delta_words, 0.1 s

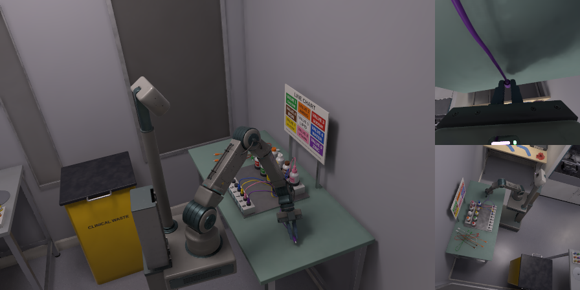R 250 1255 1166, 12 73 -67, 99 -2 15, 13. Base. Camera 1295, -4 53 85, 100 9 0

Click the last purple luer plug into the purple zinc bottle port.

R left 12 up 43 away 28 tipaway 6 cw 6 tipright 3 close 13 B500500500
